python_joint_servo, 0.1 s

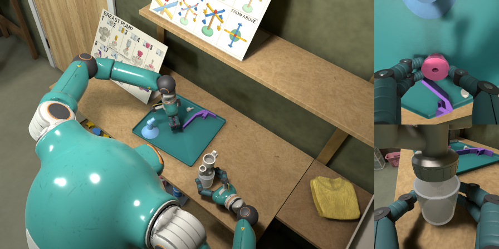R joints 5 39 -16 111 -81 50 -161, 362 -107 44, 28 91 -31, 96 -29 0, 55, tips 0 -36 145, 12 36 146, -12 37 147. L joints 72 53 -71 98 -107 71 112, 494 161 35, 13 -9 -99, 63 78 1, 34, tips 0 25 145, 12 -27 146, -12 -25 146. Torso joints 474. Base. Camera -212 -392 1176, 51 35 -79, 62 -78 6
right.servo_j([0.085, 0.679, -0.275, 1.943, -1.419, 0.869, -2.812])
right.gripper.move(0.055)
right.move_thumb(0.000, -0.036, 0.145)
right.move_index(0.012, 0.036, 0.146)
right.move_middle(-0.012, 0.037, 0.147)
left.servo_j([1.255, 0.927, -1.240, 1.705, -1.873, 1.246, 1.946])
left.gripper.move(0.034)
left.move_thumb(0.000, 0.025, 0.145)
left.move_index(0.012, -0.027, 0.146)
left.move_middle(-0.012, -0.025, 0.146)
torso.move(0.474)
base.move(0.000, 0.000, 0.000)

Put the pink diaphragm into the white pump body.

right.servo_j([0.085, 0.679, -0.275, 1.943, -1.419, 0.869, -2.811])
right.gripper.move(0.041)
right.move_thumb(0.000, -0.009, 0.137)
right.move_index(0.012, 0.014, 0.141)
right.move_middle(-0.012, 0.014, 0.142)
left.gripper.move(0.019)
left.move_thumb(0.000, -0.004, 0.132)
left.move_index(0.012, -0.002, 0.138)
left.move_middle(-0.012, -0.001, 0.138)
